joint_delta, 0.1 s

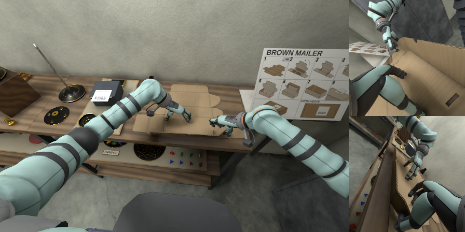R joints 29 47 -39 106 79 -60 1, 443 -141 31, 6 9 -99, 53 84 11, 26, tips 14 13 90, 13 66 91, 5 37 62. L joints 46 21 -37 72 97 -83 -32, 494 37 13, 1 -3 -100, -2 100 -3, 81, tips 13 11 103, 18 -90 104, 3 -90 105. Torso joints 308. Base. Head 6 50. Camera 97 7 579, 59 7 -80, 10 -99 -1

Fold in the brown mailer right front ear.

R552483477452594478400499t500501499i500500500m500500500 L503493490477491496494492t500490502i500499500m502518503 B500500500
